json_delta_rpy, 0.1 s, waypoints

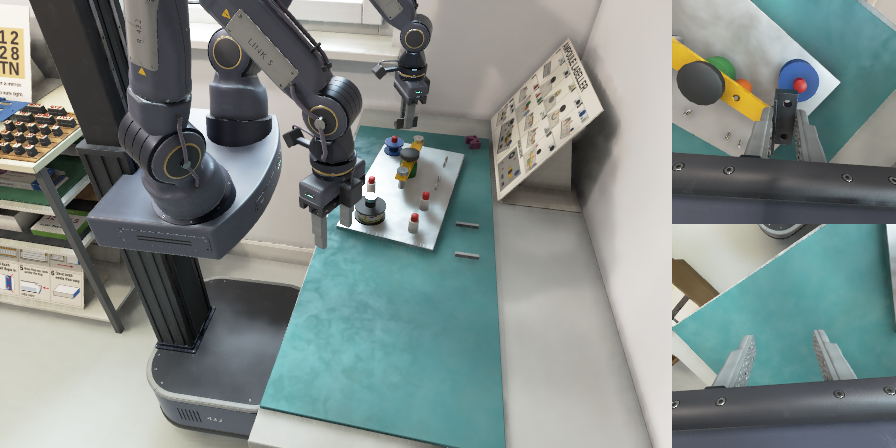R 362 -253 190, 0 0 -100, 48 88 0, 57. L 465 269 121, -1 0 -100, -37 93 1, 20. Base. Camera 461 -833 714, -12 74 -66, 99 16 0

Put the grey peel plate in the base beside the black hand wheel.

{"right": {"position": {"x": 0.1, "y": 0.7, "z": 0.3}, "rotation": {"roll": 0.2, "pitch": -0.1, "yaw": -0.3}}, "left": {"position": {"x": 64.1, "y": -92.5, "z": -9.2}, "rotation": {"roll": 0.3, "pitch": -0.3, "yaw": 39.0}, "grip": 0.00}, "base": {"forward": 0.5, "left": 0.1, "turn_left": 0.0}}
